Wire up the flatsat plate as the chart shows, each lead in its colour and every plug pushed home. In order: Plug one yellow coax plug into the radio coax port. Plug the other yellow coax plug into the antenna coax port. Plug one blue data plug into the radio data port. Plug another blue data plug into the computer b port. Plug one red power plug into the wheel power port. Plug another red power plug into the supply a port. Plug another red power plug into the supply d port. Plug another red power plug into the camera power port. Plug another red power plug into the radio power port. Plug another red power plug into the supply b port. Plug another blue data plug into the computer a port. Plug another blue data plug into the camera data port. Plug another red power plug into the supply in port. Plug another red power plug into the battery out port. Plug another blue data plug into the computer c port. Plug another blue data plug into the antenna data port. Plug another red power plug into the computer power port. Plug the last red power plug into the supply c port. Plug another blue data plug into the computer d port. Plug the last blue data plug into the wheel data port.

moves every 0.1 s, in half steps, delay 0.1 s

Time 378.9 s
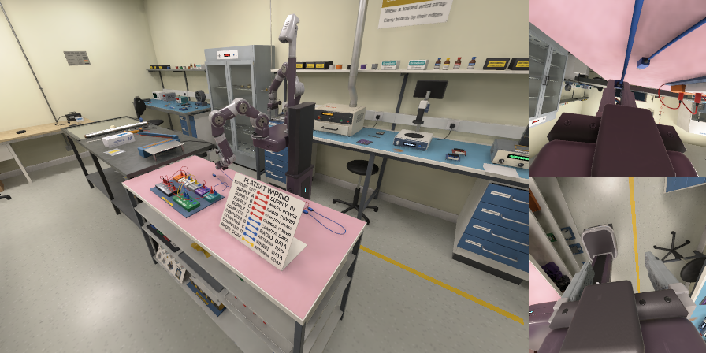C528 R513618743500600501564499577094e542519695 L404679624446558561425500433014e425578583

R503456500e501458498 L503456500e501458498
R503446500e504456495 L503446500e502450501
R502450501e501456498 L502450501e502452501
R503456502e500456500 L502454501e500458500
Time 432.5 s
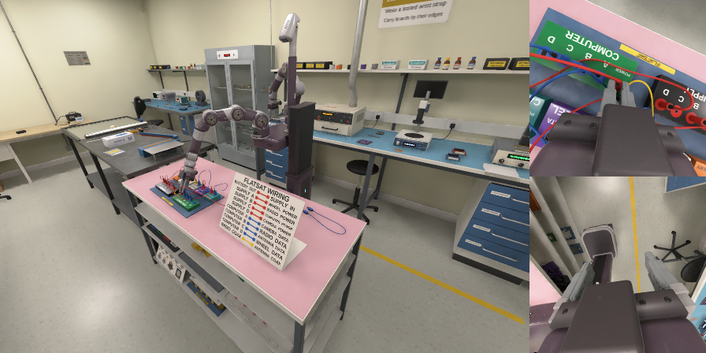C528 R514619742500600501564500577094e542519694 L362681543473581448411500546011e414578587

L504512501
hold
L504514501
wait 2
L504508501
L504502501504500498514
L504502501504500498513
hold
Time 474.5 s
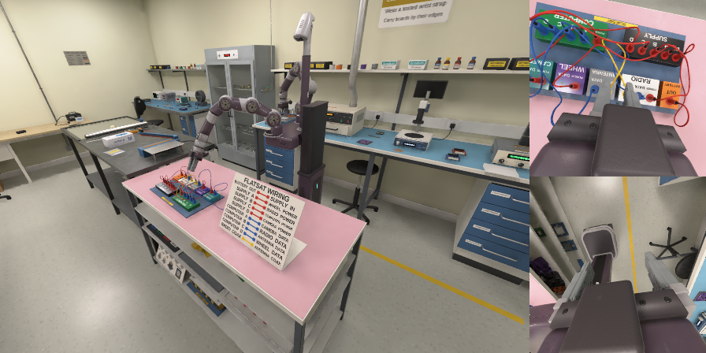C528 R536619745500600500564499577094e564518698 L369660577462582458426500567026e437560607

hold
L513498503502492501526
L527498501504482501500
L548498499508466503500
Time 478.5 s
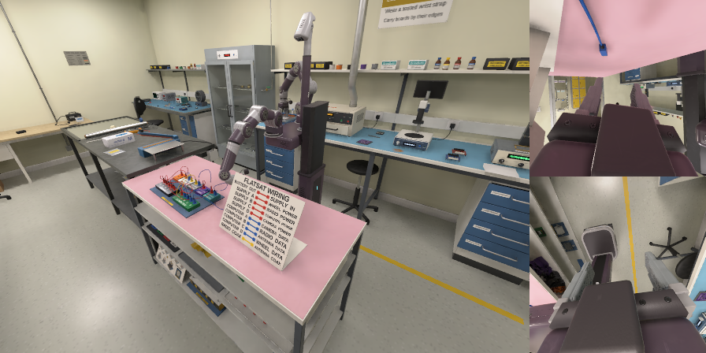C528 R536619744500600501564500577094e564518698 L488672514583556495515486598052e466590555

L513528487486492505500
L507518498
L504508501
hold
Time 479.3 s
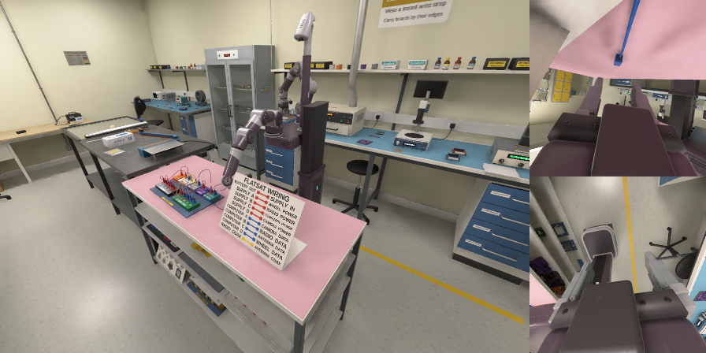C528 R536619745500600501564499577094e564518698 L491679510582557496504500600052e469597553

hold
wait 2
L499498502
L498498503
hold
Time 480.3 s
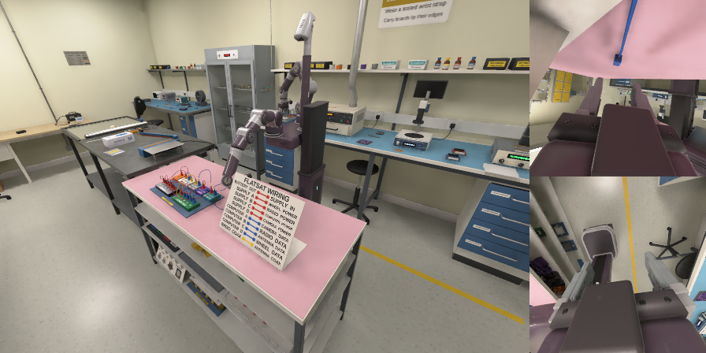C528 R536619745500600501564499577094e564518698 L490679510582557496505500600051e468596553

L518538496500506500500
L518546496499506502500
L512540497
L504530501
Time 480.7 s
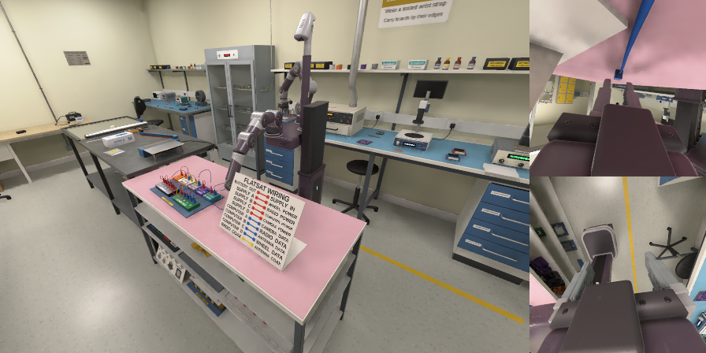C528 R536619744500600501564499577094e564518698 L494687509582557493508500600026e470603552

L502518501500502500500
L502510501
hold
hold
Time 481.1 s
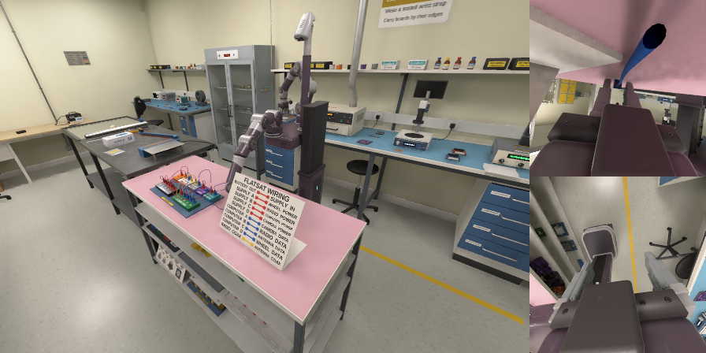C528 R536619745500600501564500577094e564518698 L494690509582557493509500600026e471607553

L502504501
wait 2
L502500501
L503498500502500501474
hold
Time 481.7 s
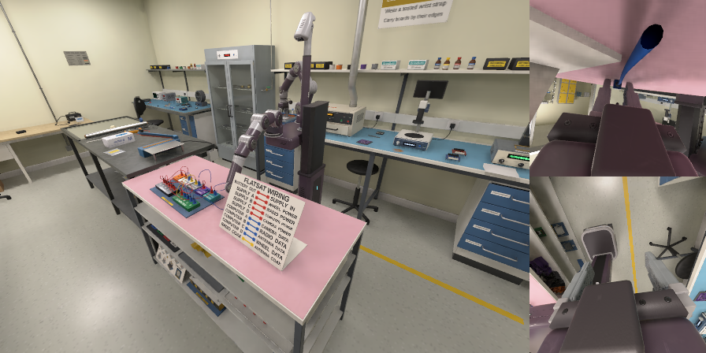C528 R536619745500600501564499577094e564518698 L494690509582557492509500600025e471607553

L503498500
L502498501499500502500
hold
hold
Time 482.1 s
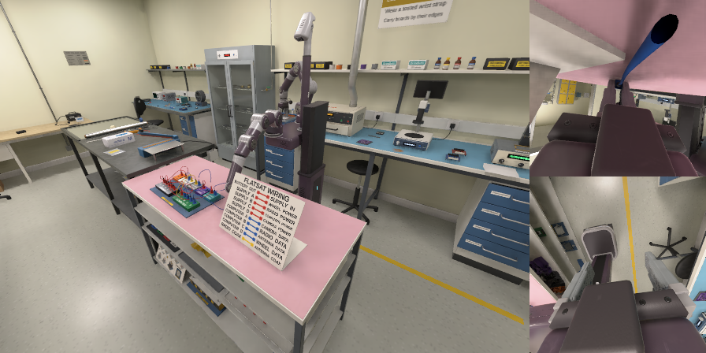C528 R536619745500600501564499577094e564518698 L494690508581558492509500600012e471607553

L502486501
L502472501
L499454502502506497500
L496440502506514492500
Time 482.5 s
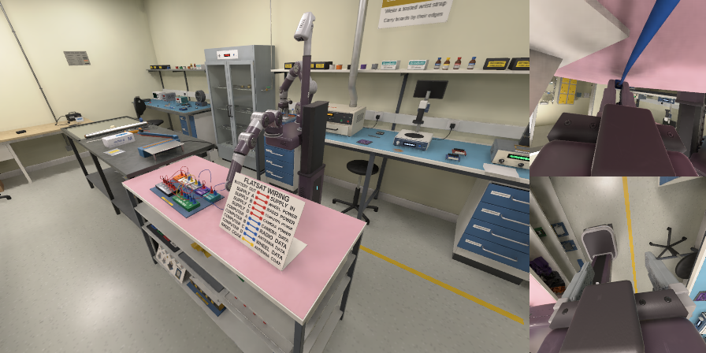C528 R536619744500600501564499577094e564518698 L494687508581558492510500600012e471604552

L492438501513532483500
L487444500521550473500
L482450501527564465500
L476454502529572462500
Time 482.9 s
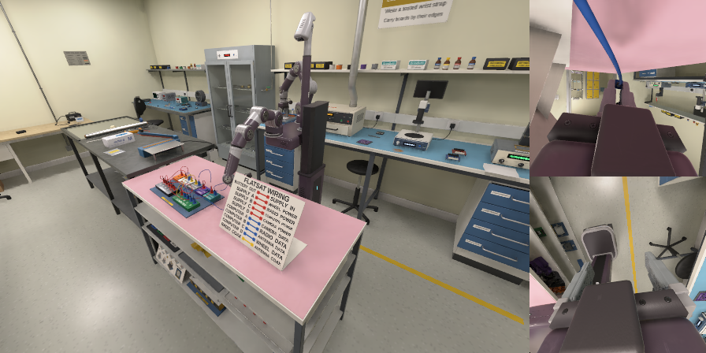C528 R536619745500600501564499577094e564518698 L492675508584547474536486592012e467593555

L472458501533574460500
L472460501535574461500
L470462502534570463500
L469464504532568464500
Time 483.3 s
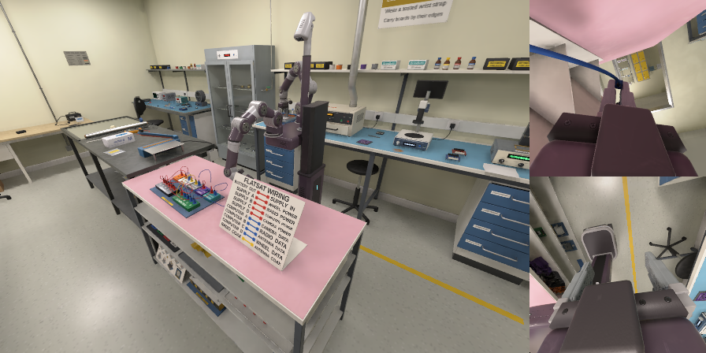C528 R536619745500600501564499577094e564518698 L486666508572535440569451554012e462584563

L468464506533564467500
L470466507532562469500
L470466507529560472500
L468468508527558475500
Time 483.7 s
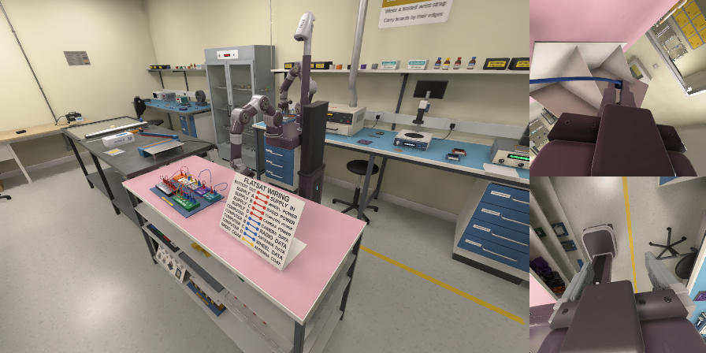C528 R536619745500600501564499577094e564518698 L479659509546537419568427505012e463573568

L466474512524556478500
L462480514523554480500
L458488515521554483500
L455496519519556485500
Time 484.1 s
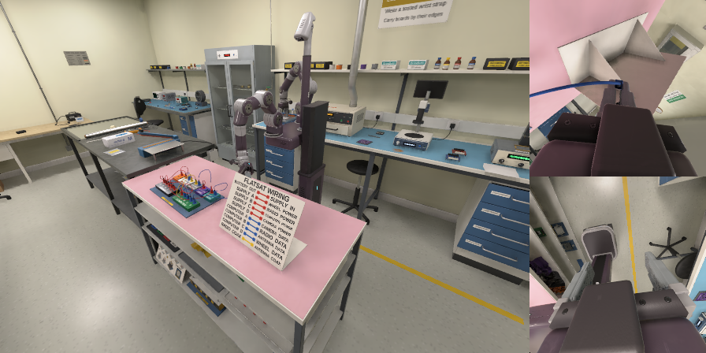C528 R536619745500600501564499577094e564518698 L470654512518546413548419467012e467561571

L453500519517556485500
L451500521515554487500
L451500521513554487500
L453500522510554490500
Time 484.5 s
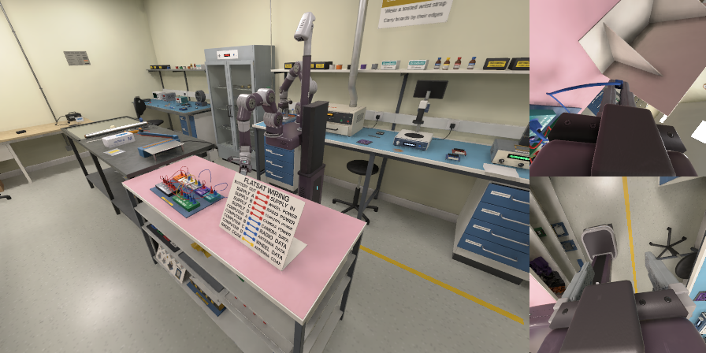C528 R536619745500600501564499577094e564518698 L460654516490556418519420443012e472555572

L453502522509554492500
L453500522506554492500
L453500522502554494500
L453498525499554494500
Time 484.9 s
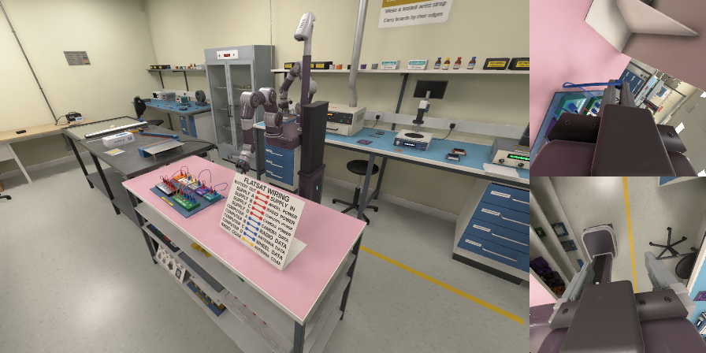C528 R536619745500600501564499577094e564518698 L450655521464561430488422438012e477552571

L453498525496554495500
L453498525495554496500
L453498525492556497500
L455496523490558497500
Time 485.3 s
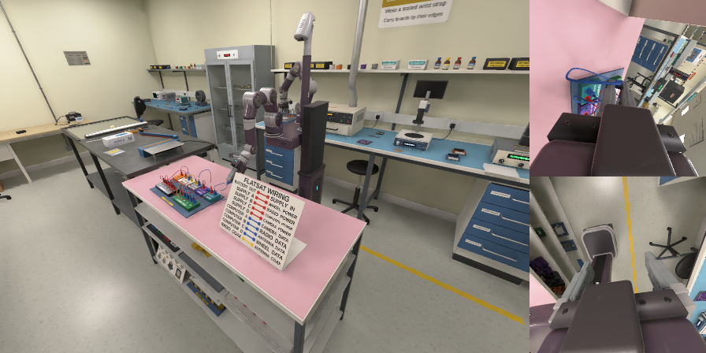C528 R536619745500600501564499577094e564518698 L440655527442562447462422451012e480551569

L455496523487558497500
L456496524484558498500
L456494524478560499500
L456494524476562499500
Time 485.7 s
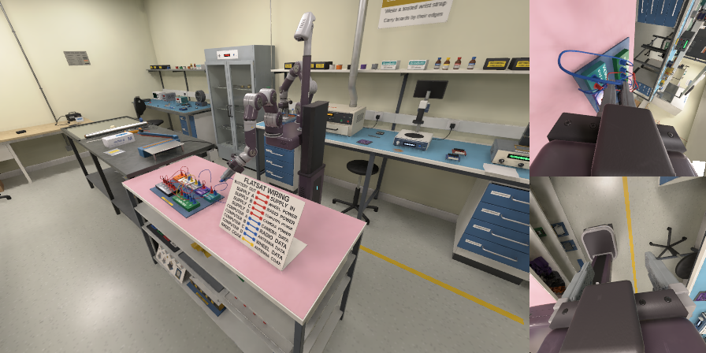C528 R536619745500600501564499577094e564518698 L430655533426560469443420480012e481553565

L458496525474564500500
L458496525470564502500
L459496527466566502500
L460498525463568502500
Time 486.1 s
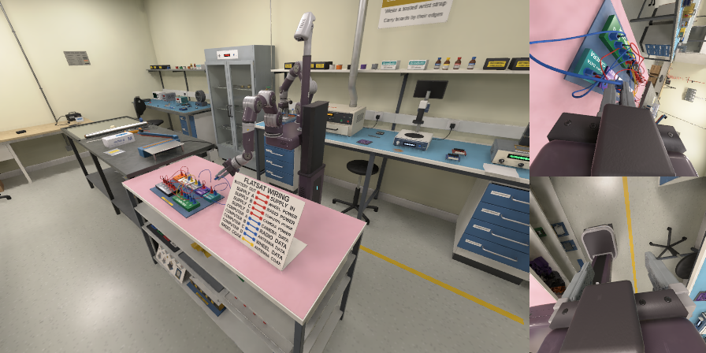C528 R536619745500600501564499577094e564518698 L421654539418556494444421525012e480556561

L460498525460568502500
L463500525458570503500
L465504526456570501500
L468508526456572501500
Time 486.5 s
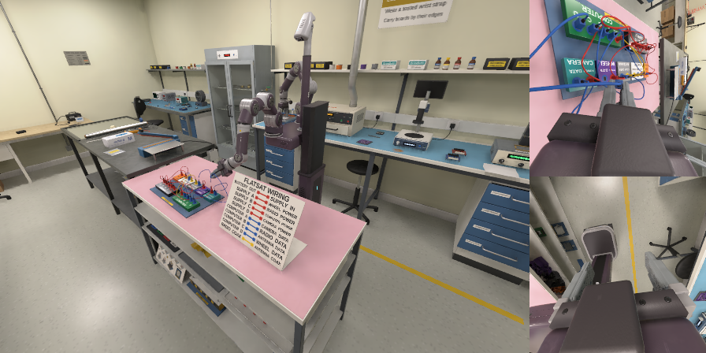C528 R536619745500600501564499577094e564518698 L413655545421558519470436571012e476559560

L468510526453572502500
L470512525450574502500
L470514525450574502500
L472514524450574502500
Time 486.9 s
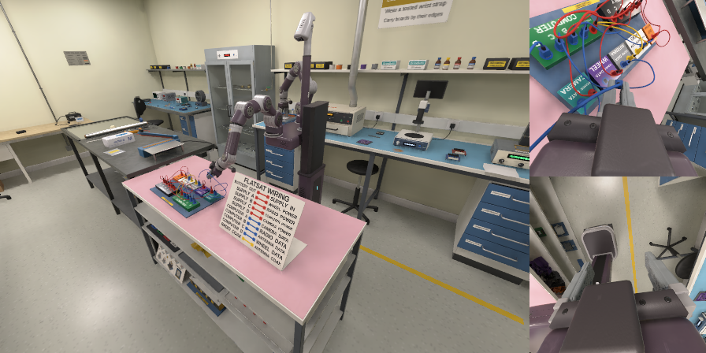C528 R536619745500600501564499577094e564518698 L406658550436568536517466593012e469562560

L473516519453570502500
L475522516458564503500
L483536512470548502500
L491546508482528501500
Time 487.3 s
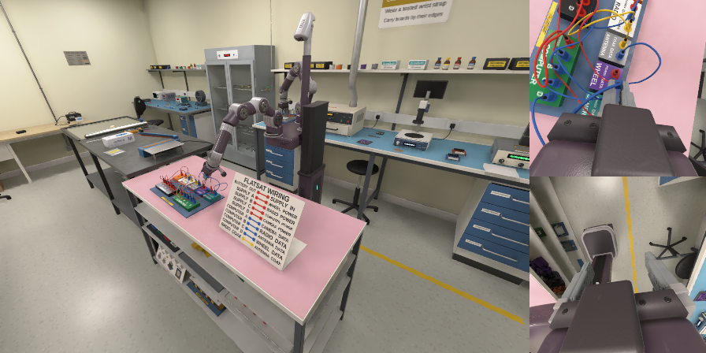C528 R536619745500600501564499577094e564518698 L400663554455580540561495579012e461566564

L496544505490512500500
L500536503
L504522501
L503508500
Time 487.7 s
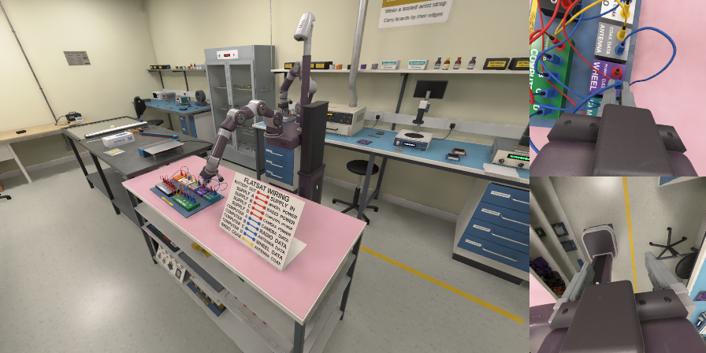C528 R536619745500600501564499577094e564518698 L399672554458582539568500573012e457573564

L502500501
hold
hold
hold
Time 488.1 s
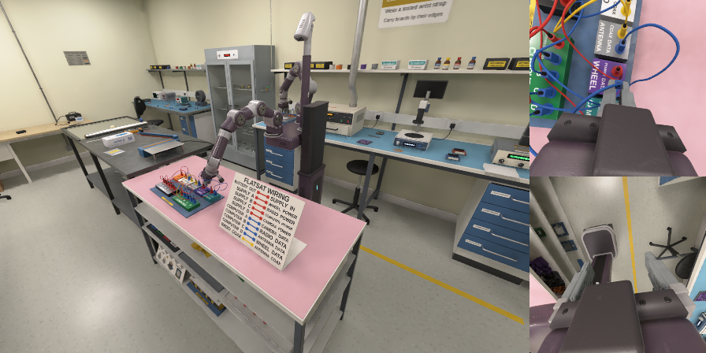C528 R536619745500600501564499577094e564518698 L399672554458582538568500574012e457574564

L502500501
L499510502
L497522500
L497526500
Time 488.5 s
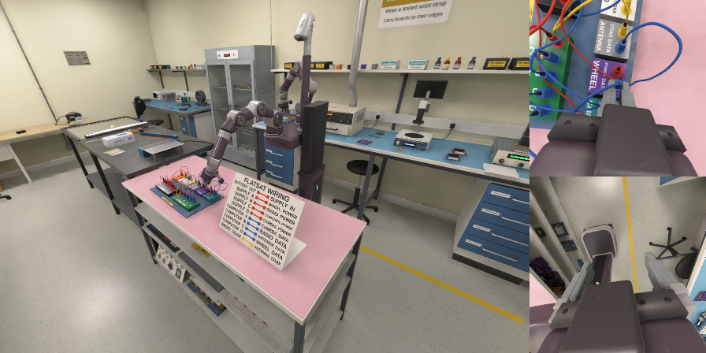C528 R536619745500600501564499577094e564518698 L399674554458582539568500574012e457575564

L498522499
L502516501
L502510501
L503512502
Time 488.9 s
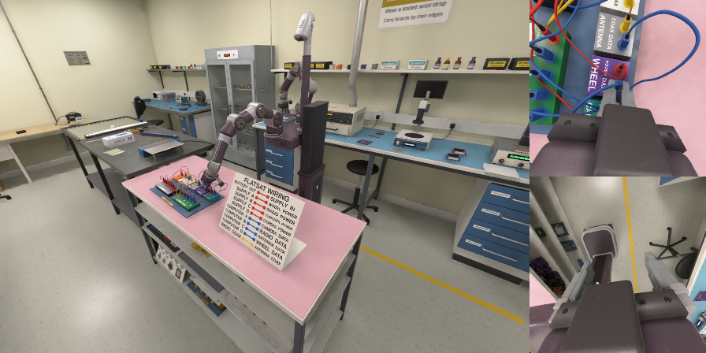C528 R536619745500600501564499577094e564518698 L398678554458582539568500574012e456579563

L503516502
hold
hold
hold
L500508503
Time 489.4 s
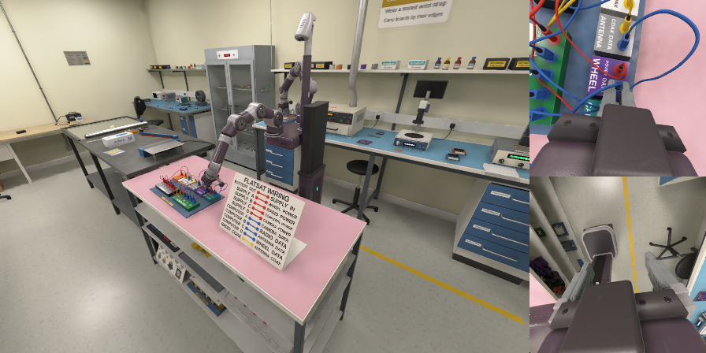C528 R536619745500600501564500577094e564518698 L399678554457581539568501574012e456581563

L502500504
L504498501
L506498499
L506502499500500500500
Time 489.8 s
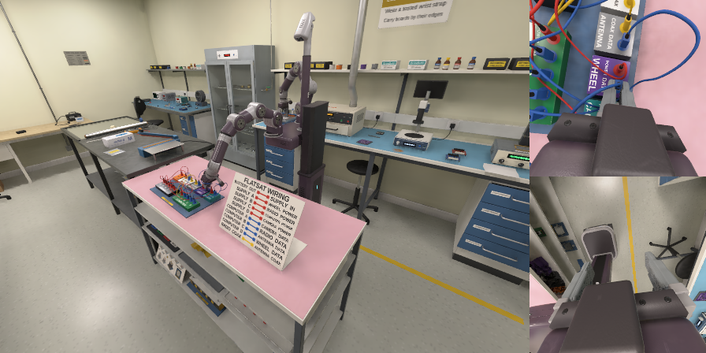C528 R536619745500600501564499577094e564518698 L399678554458582539568500574012e456579563

L504506501
L504510501
L503516502
hold
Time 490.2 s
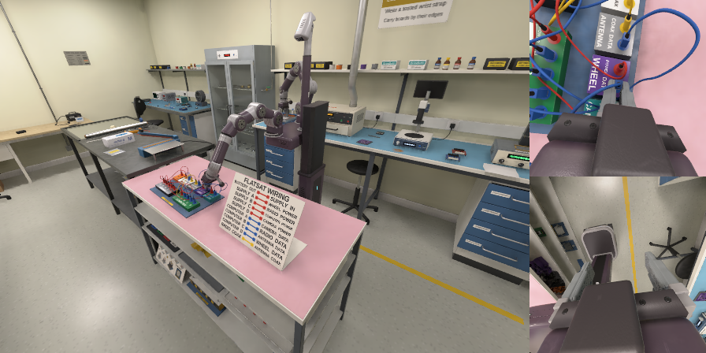C528 R536619745500600501564500577094e564518698 L399678554456581539568501574012e456580563

L503516502
hold
hold
hold
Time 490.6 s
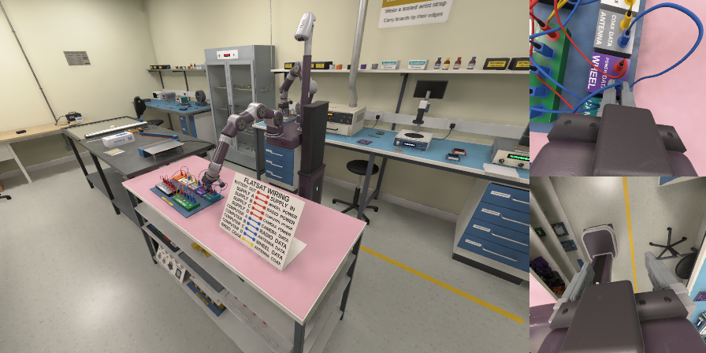C528 R536619745500600501564500577094e564518698 L399680553457582539567500574012e457581562

L499494504
L499484504
L500482503
L502488501
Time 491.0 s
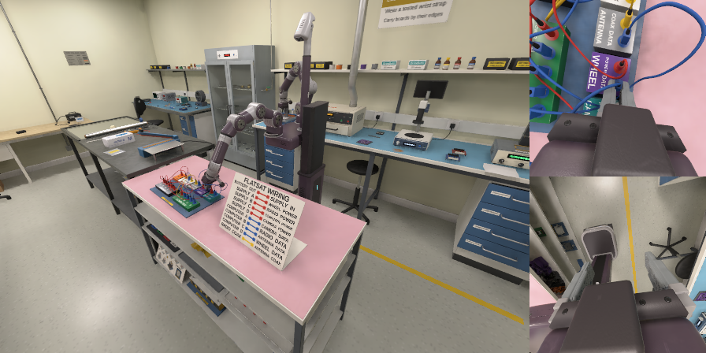C528 R536619744500600501564499577094e564518698 L399679553458582538567500574012e456580563

L502500501
L502506501
L500510500
L502512501
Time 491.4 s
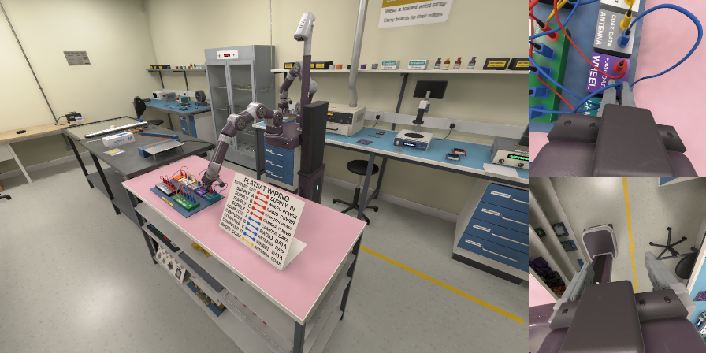C528 R536619745500600501564499577094e564518698 L399679553458582539567500574012e456580563

hold
hold
hold
hold
L502512501
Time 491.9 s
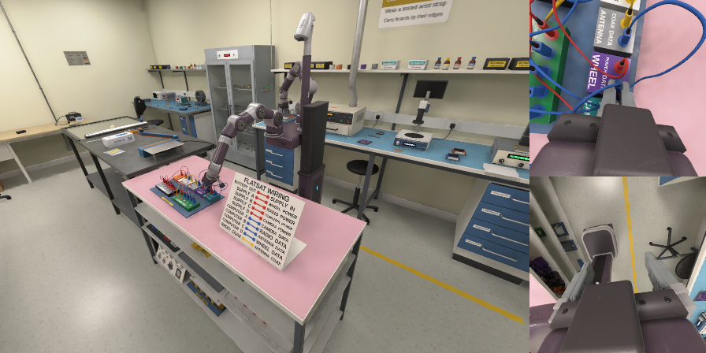C528 R536619745500600501564499577094e564518698 L399680553457582539567500574012e456581562

L502518501
L502522501
L502520501
L502518501
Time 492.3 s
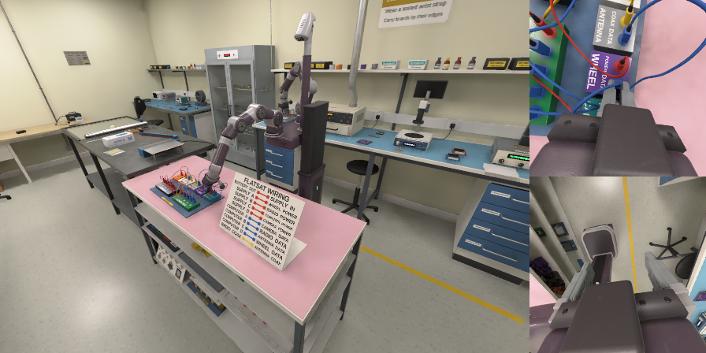C528 R536619745500600501564500577094e564518698 L399682553457581539568500574012e456583562

hold
hold
L502510501
L502502501498500496514
